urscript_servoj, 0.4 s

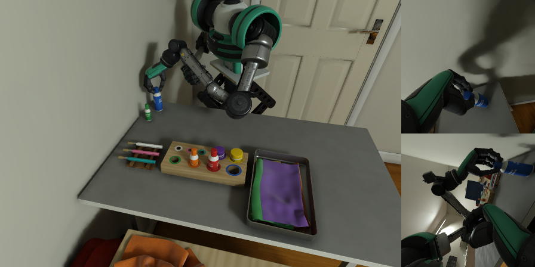R joints -15 38 -36 130 139 -35 -6, 215 53 166, -39 78 48, 85 51 -14, 18, tips 15 30 125, 21 63 125, 4 63 125, -13 63 121, -28 66 110. L joints 40 31 -42 129 32 -93 36, 428 44 108, -1 -3 -100, -92 40 0, 15, tips 15 -32 124, 22 -61 125, 4 -62 125, -13 -56 121, -28 -58 109. Torso joints 246. Base. Camera 685 1016 630, -35 -71 -61, -90 43 1
servoj([-0.2598, 0.6710, -0.6340, 2.2625, 2.4307, -0.6051, -0.1097]) # right
rq_move(207) # right
set_thumb([0.015, 0.030, 0.125]) # right
set_index([0.021, 0.063, 0.125]) # right
set_middle([0.004, 0.063, 0.125]) # right
set_ring([-0.013, 0.063, 0.121]) # right
set_little([-0.028, 0.066, 0.110]) # right
servoj([0.6947, 0.5395, -0.7249, 2.2585, 0.5510, -1.6291, 0.6283]) # left
rq_move(216) # left
set_thumb([0.015, -0.032, 0.124]) # left
set_index([0.022, -0.061, 0.125]) # left
set_middle([0.004, -0.062, 0.125]) # left
set_ring([-0.013, -0.056, 0.121]) # left
set_little([-0.028, -0.058, 0.109]) # left
set_torso([0.246])
set_base([0.000, 0.000, 0.0000])

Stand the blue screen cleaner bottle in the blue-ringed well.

set_index([0.021, 0.064, 0.125]) # right
set_little([-0.028, 0.065, 0.109]) # right
servoj([0.7028, 0.5370, -0.7192, 2.2645, 0.5593, -1.6429, 0.6300]) # left
rq_move(254) # left
set_thumb([0.016, -0.042, 0.121]) # left
set_index([0.021, -0.054, 0.122]) # left
set_middle([0.005, -0.057, 0.123]) # left
set_little([-0.027, -0.058, 0.109]) # left
set_base([0.000, 0.000, 0.0001])
